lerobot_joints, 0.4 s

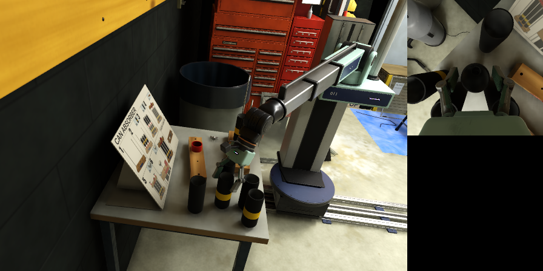R joints 36 85 205 199 -3 -57 7, 831 -577 112, 36 -32 -87, -66 -75 0, 71. Torso joints 629. Camera 1521 -625 731, -84 -5 -54, -12 99 9
{"j1.pos": 35.8, "j2.pos": 85.5, "j3.pos": 205.2, "j4.pos": 198.7, "j5.pos": -3.4, "j6.pos": -56.5, "j7.pos": 7.0, "grip.pos": 74, "t1.pos": 629.5}

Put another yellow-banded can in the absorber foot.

{"j1.pos": 35.8, "j2.pos": 85.1, "j3.pos": 205.8, "j4.pos": 199.3, "j5.pos": -3.3, "j6.pos": -56.1, "j7.pos": 6.8, "grip.pos": 43, "t1.pos": 629.3}
